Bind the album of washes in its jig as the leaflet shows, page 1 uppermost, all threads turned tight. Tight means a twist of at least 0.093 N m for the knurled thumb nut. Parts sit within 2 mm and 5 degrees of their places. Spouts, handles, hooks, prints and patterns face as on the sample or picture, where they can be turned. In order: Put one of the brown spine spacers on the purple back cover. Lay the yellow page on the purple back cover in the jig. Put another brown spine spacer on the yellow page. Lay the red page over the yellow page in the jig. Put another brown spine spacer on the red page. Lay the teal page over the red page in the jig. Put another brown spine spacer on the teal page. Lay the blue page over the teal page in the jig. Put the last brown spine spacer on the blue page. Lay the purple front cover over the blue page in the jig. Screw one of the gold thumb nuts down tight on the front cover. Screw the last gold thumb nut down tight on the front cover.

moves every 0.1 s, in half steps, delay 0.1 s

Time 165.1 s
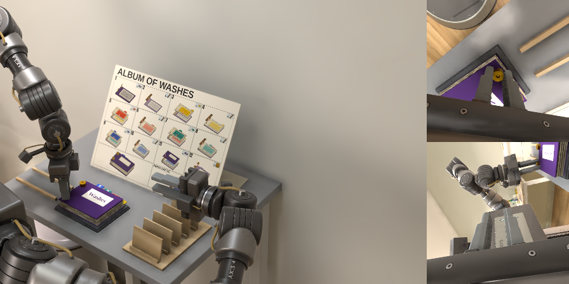C533 R461733564413500550500600500020e496748464 L397777608500600500494500600016e360676647

L500500500500616500500e499498498
L500500500500624500500
L500500500500628500500
L500500500500630500500e500498500
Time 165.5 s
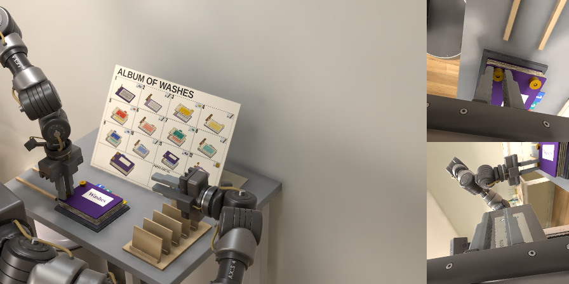C533 R461733564413500550500600500020e496748464 L397777608500600500566500575016e360676647

L500500500500630500500
L500500500500630500500
L500500500500630500500e499498498
L500500500500632500500
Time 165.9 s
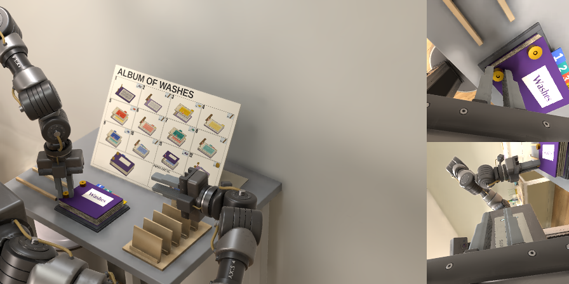C533 R461733564413500550500600500020e496748464 L397777608500600500600500496016e360676647

L500500500500630500500
L500500500500628500500e500500500
L500500500500628500500
L500500500500630500500
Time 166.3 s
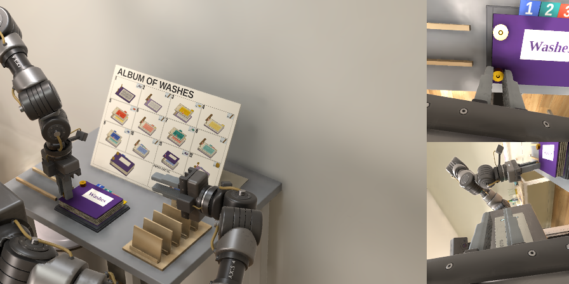C533 R461733564413500550500600500020e496748464 L397777608500600500560500420016e360676647

L500500500500630500500e501498497
L500500500500630500500
L500500500500630500500
L500500500500630500500e500498500
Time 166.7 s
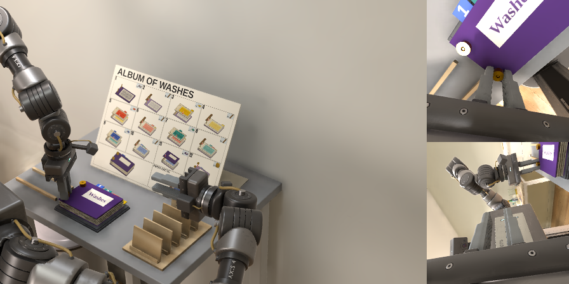C533 R461733564413500550500600500020e496748464 L397777608500600500475500403016e360676647

L500500500500630500500
L500500500500630500500
L500500500500630500500e499498498
L500500500500630500500
